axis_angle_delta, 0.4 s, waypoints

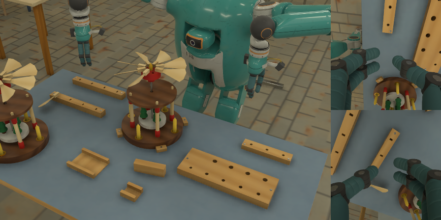R 477 -323 998, 4 5 -100, 80 60 6, 22, tips 0 -20 145, 12 19 146, -12 19 147. L 369 315 1020, -9 -2 -100, 99 10 -9, 18, tips 0 18 145, 12 -17 146, -12 -16 146. Base. Camera 1414 628 1709, -68 -43 -59, -53 85 0

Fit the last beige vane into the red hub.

right position: 1.7 -8.1 -5.9; rotation: 0.01 -0.01 1.00 25.2; gripper: 2.1; thumb: 0.0 0.0 0.0; index: 0.0 0.0 0.0; middle: 0.0 0.0 0.0
left position: 0.0 0.1 0.0; rotation: -0.03 0.76 -0.65 0.6; gripper: 1.7; thumb: 0.0 0.0 0.0; index: 0.0 0.0 0.0; middle: 0.0 0.0 0.0
